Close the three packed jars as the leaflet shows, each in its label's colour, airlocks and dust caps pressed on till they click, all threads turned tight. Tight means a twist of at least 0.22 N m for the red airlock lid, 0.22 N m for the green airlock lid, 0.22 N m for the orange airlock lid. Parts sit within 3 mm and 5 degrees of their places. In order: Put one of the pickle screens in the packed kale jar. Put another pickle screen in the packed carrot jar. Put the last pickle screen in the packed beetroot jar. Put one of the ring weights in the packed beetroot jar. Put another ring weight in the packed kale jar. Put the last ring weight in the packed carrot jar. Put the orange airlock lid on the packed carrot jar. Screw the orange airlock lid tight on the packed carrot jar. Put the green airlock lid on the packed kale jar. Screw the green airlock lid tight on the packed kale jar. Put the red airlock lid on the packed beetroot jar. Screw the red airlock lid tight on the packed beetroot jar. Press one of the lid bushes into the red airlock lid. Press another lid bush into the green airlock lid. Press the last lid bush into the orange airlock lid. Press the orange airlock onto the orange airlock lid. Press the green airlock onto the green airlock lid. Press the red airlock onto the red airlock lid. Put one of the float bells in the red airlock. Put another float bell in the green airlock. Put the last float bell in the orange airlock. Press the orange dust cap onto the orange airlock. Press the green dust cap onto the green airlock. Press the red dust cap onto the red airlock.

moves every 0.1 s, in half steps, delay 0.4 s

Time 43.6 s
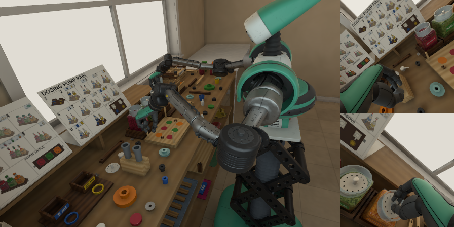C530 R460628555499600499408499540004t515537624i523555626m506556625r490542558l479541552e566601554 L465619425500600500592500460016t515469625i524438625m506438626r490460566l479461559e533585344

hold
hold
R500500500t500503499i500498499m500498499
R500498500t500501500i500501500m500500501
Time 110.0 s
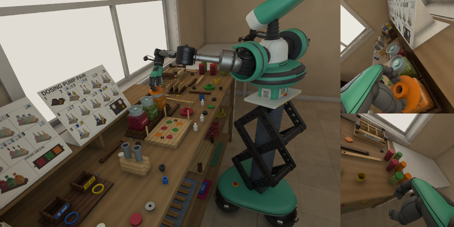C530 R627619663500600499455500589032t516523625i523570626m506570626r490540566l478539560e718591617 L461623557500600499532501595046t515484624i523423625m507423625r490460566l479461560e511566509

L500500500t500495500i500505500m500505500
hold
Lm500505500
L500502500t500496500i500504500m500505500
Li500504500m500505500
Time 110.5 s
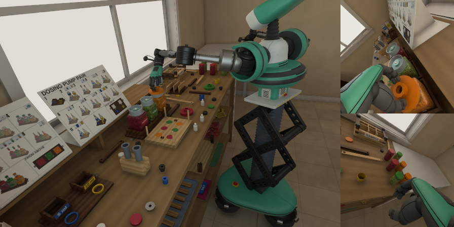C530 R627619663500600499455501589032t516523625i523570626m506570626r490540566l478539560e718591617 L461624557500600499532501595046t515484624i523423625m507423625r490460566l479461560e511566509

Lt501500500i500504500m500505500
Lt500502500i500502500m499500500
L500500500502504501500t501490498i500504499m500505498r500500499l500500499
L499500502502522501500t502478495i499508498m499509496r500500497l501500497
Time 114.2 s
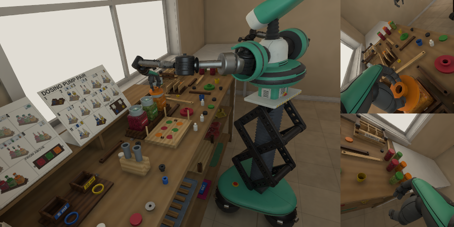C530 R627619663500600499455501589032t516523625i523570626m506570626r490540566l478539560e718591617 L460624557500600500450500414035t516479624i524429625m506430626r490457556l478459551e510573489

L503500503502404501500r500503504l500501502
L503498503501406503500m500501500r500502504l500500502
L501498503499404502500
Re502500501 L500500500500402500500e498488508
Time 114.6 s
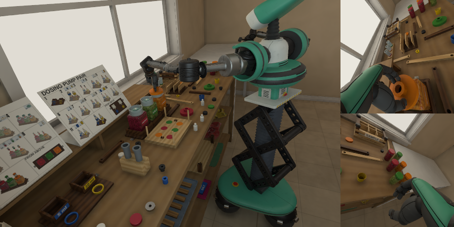C530 R627619663500600499455501589032t516523625i523570626m506570626r490540566l478539560e718591617 L460624557500600499510499401046t516484624i524423625m506422625r490459560l479460554e513574472

L499500502500400500500r500499501l501500502
L498498499497396501500r500499501
L498500499496394501500r500499501
L498500499497394501500r500500501l500500501
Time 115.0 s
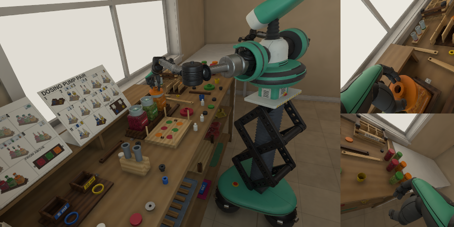C530 R627619663500600499455501589032t516523625i523570626m506570626r490540566l478539560e718591617 L460624557500600500571500430046t515484624i524423625m506422625r490461564l478461557e516576464

L500500500497396501500
L500500500496396501500e486472603
L500500500496394499500l500500501
L500498500496394499500e499484607
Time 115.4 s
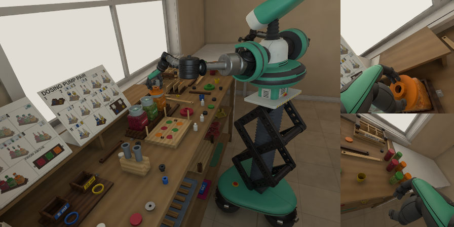C530 R627619663500600500455500589032t516523625i523570626m506570626r490540566l478539560e718591617 L460624557500600501600500496046t515484624i524423625m506423625r490460565l479461559e513571472

L503500499496406499500
L502498501498426499500
L503500499498452499500
hold
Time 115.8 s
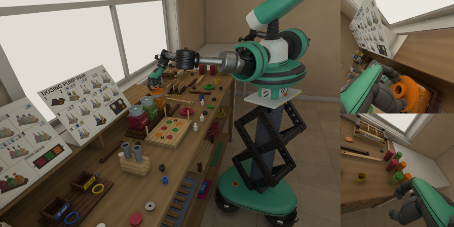C530 R627619663500600499455500589032t516523625i523570626m506570626r490540566l478539560e718591617 L460624557500600501576500565046t515484624i524423625m506423625r490460566l479461559e510566491

hold
L500498500500500500500
hold
hold
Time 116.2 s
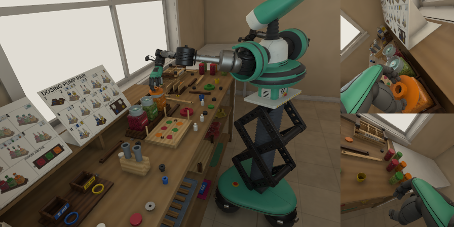C530 R627619663500600499455501589032t516523625i523570626m506570626r490540566l478539560e718591617 L460624557500600500539500592046t515484624i524423625m506423625r490460566l479461560e511566506

hold
Lt500497500i500503500m500502500
L500500500501500498500t500495500i500505500m500504500
Li500505500
L502502501t500496500i500505500m500504500
Lt500496500i500505500m500504500
Li500505500m500504500
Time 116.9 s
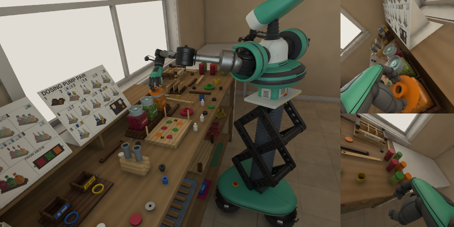C530 R627619663500600499455501589032t516523625i523570626m506570626r490540566l478539560e718591617 L460624557500600500538500592045t515484624i524424625m506423625r490460566l479461560e511566507

Lt500496500i500500499m500504500
L500500500500504500500i500503499m500501500
L500500500500520500500t501485497i499508498m500505498r500499498l500500498
L500500500500542500500t502476493i498514497m500510496r500500497l501500497
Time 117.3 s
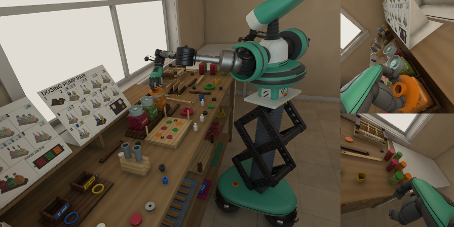C530 R627619663500600499455501589032t516523625i523570626m506570626r490540566l478539560e718591617 L461625558500600500538500592035t515478624i524429626m506428625r490460566l479461560e511567507

L501500498500568500500t501481495i498511498m500508497e498488436
L501500498500588500500t501481495i499512498m500509498r500500497l501499497
L501502498501598498500r500500497
L501502498501600498500t500478494i499513497m499510497l500500498
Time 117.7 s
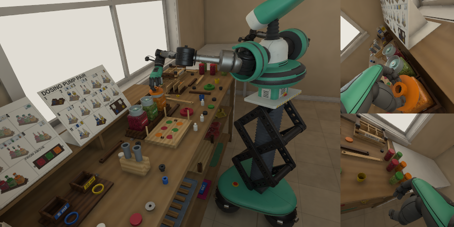C530 R627619663500600499455501589032t516523625i523570626m506570626r490540566l478539560e718591617 L461625558500600500543500590032t516477624i524430625m506429625r490460566l479461559e511566506

L502502501503600499500t501475492i498514496m499512496r499500497l500500498
L502502501503600499500t501473491i497515495m499513495l500500498
L502502501503600499500r500499497l500499498
L502502501503602499500l500499498
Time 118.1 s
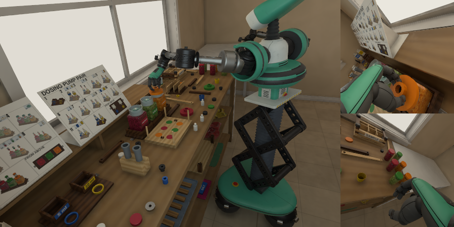C530 R627619663500600499455501589032t516523625i523570626m506570626r490540566l478539560e718591617 L460625557500600499586500552030t516476624i524431626m506430625r491460562l479460556e510566490

L502502501503602499500r500499498l500499498
L502502501503600499500
L502502501503596499500
L500500500503592499500r500499499e497496501
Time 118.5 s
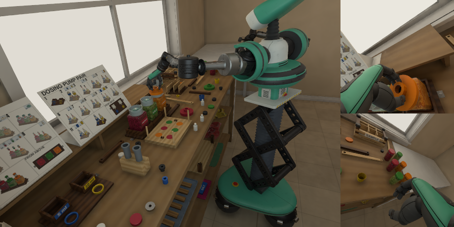C530 R627619663500600499455501589032t516523625i523570626m506570626r490540566l478539560e718591617 L460625557500600499598500483029t516475624i524431625m505431625r490460559l479460553e513572472

Re500502500 L500500500503592499500
L500500500503594499500e483486539
Re497508501 L500500500501598498500t499473491m501511496r499498499
L500498500500600500500e474482580
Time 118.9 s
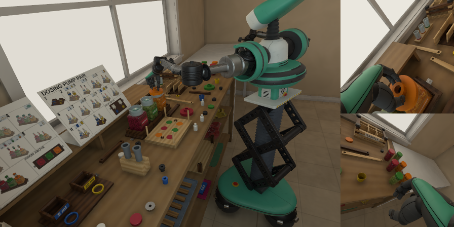C530 R627619663500600499455500589032t516523625i523570626m506570626r490540566l478539560e718591617 L460625557500600499563499422029t515475624i523432625m505431625r490459557l478459551e516576464

L502498501502588501500t493473491i499517496
L504498499502570501500
L503498499502544501500t488473490m501508497
hold
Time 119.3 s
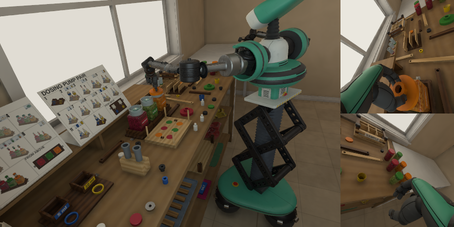C530 R627619663500600500455500589032t516523625i523570626m506570626r490540566l478539560e718591617 L460625557500600499501499400029t521475624i523431625m505432624r490458556l478459551e513573472

Lt487473490i499516495m501509497
hold
Lt492476492i499515496m501508497
L503498499498504499500t493489498i499507499m501504499
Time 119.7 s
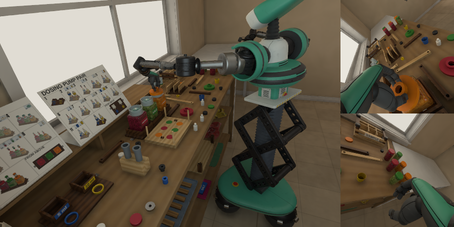C530 R627619663500600499455501589032t516523625i523570626m506570626r490540566l478539560e718591617 L460625557500600500454500411028t524475624i523431626m505433624r490457556l478459551e510572486

L500496500t501500500i499500500m500499500
Lt500501500i500499500
Lt500501500i500498500m500498500
Lt499501500i500498500m500498500
Lt499503500i500496500m500496500
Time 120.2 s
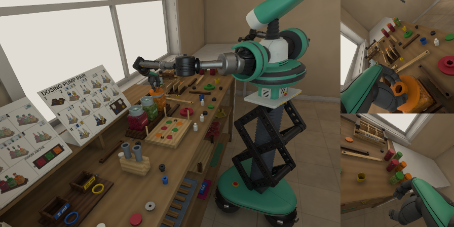C530 R627619663500600499455501589032t516523625i523570626m506570626r490540566l478539560e718591617 L460625557500600500453500412028t524475624i524431626m505433624r490457556l478459551e510573486

Lt495507499i500494499m501491500r500502504l500501502
Lt493506500l501502505
Lt493504500m501496500r500502507l500501504
Lr500500504
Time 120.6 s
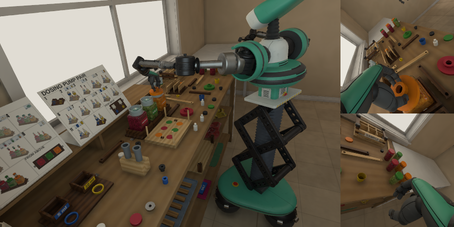C530 R627619663500600499455501589032t516523625i523570626m506570626r490540566l478539560e718591617 L460625557500600500452500412033t524477624i523428626m505430625r490457556l478459551e510572487

L500486500t498506500i500494500m501494500r500500502l500500502
L502468501t499507500i500493500m501493500r500500502
L520458515500496500500
Re502500501 L545462536500492500500t499503500r500500502l501500502e505480478
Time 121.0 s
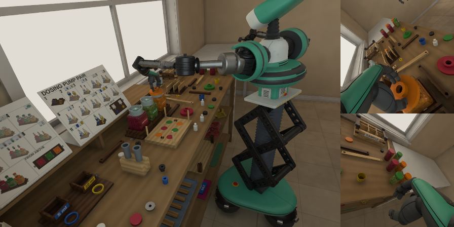C530 R627619663500600499455501589032t516523625i523570626m506570626r490540566l478539560e718591617 L460625557500600500451500413047t517484624i523422625m506422625r490459561l478460555e510572487

L567476553500490500500m500499501r500500502
L578490563500488500500
L583500569500486500500l500500501
L585508568500482500500r500501501
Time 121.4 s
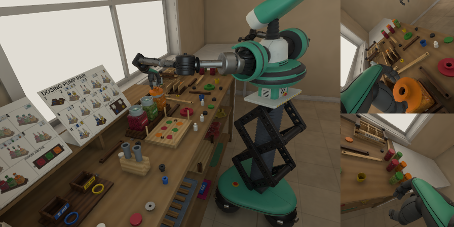C530 R627619663500600499455501589032t516523625i523570626m506570626r490540566l478539560e718591617 L461620558500600500452500412059t516490624i523416625m507416625r490459563l478460557e510571486

L585510568500482500500l500501501e502490501
L585510568503482499500e499488508
Re500502500 L583510569503480499500e499484516
L583512567500478500500
